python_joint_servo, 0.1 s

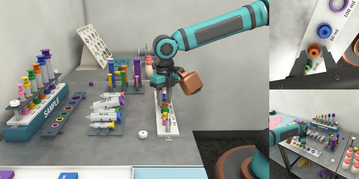R joints 16 -7 114 0 73 -122, 555 -143 36, 0 0 -100, -96 -26 0, 36. Camera 941 641 430, -29 -88 -36, -94 33 -4
arm.servo_j([0.284, -0.120, 1.982, 0.005, 1.276, -2.123])
arm.gripper.move(0.036)

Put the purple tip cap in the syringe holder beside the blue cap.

arm.servo_j([0.290, -0.122, 1.950, 0.005, 1.309, -2.128])
